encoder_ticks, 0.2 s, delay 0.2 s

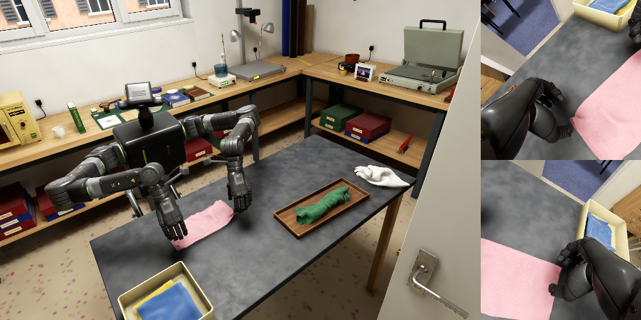R joints 114 36 -90 96 81 -84 73, 558 -119 89, -19 14 -97, 96 -16 -22, 47, tips 15 16 125, 21 78 126, 4 78 126, -12 79 122, -27 81 110. L joints 118 31 -98 85 94 -70 44, 583 95 89, -24 -6 -97, -95 24 22, 49, tips 15 -15 124, 21 -79 125, 4 -79 125, -13 -80 121, -28 -82 109. Torso joints 180. Base. Camera 1303 -333 823, -70 47 -54, 59 80 -8
3344,2453,1027,3140,2969,1093,2877,47,15,16,125,21,78,126,4,78,126,-12,79,122,-27,81,110,3395,2403,928,3015,3120,1247,2543,49,15,-15,124,21,-79,125,4,-79,125,-13,-80,121,-28,-82,109,180,0,0,2048

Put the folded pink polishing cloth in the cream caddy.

3367,2430,1011,3241,2902,1020,3142,52,15,14,125,21,80,126,4,80,126,-12,81,122,-27,82,109,3356,2436,985,2998,3159,1294,2332,52,15,-13,124,21,-80,125,4,-80,125,-13,-81,121,-28,-83,109,180,0,0,2048
